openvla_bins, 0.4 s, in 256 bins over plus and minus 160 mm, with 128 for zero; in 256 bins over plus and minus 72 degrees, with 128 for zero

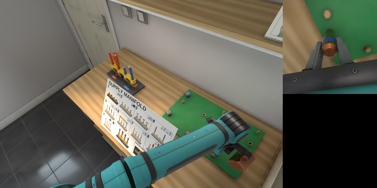R 326 247 721, 13 61 78, 80 -53 28, 29. Base. Camera 833, -13 -61 -78

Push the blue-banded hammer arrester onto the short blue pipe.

124 111 107 128 128 128 49 128 128 128
